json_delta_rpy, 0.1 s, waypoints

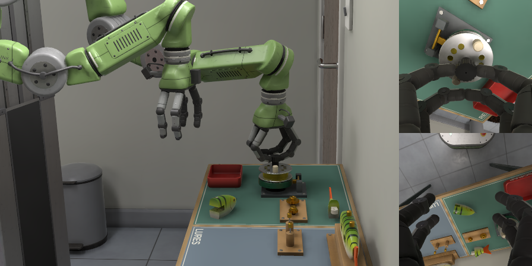R 393 -17 975, 0 0 -100, 0 100 0, 85, tips 18 -51 147, 18 51 147, -18 51 147, -18 -51 147. L 554 158 857, -5 5 -100, -72 -70 0, 20, tips 18 18 130, 18 -18 130, -18 -7 127, -18 6 127. Base. Camera 1024 -1315 1359, -40 88 -27, 92 40 -4

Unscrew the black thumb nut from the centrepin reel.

{"right": {"position": {"x": 0.7, "y": -0.5, "z": -0.2}, "thumb": {"thumb_x": 0.0, "thumb_y": -0.9, "thumb_z": 0.2}, "index": {"index_x": 0.0, "index_y": 0.3, "index_z": -0.5}, "middle": {"middle_x": 0.0, "middle_y": 0.3, "middle_z": -0.5}, "ring": {"ring_x": 0.0, "ring_y": -0.3, "ring_z": -0.5}}, "left": {"position": {"x": -4.1, "y": -5.1, "z": -0.1}, "rotation": {"roll": -0.1, "pitch": 0.1, "yaw": 18.7}, "grip": 0.04, "thumb": {"thumb_x": 0.1, "thumb_y": -10.1, "thumb_z": -5.5}, "index": {"index_x": 0.0, "index_y": 16.5, "index_z": -8.8}, "middle": {"middle_x": 0.0, "middle_y": 7.7, "middle_z": -4.2}, "ring": {"ring_x": 0.0, "ring_y": -8.0, "ring_z": -5.0}}, "base": {"forward": 0.1, "left": 0.1, "turn_left": 0.0}}
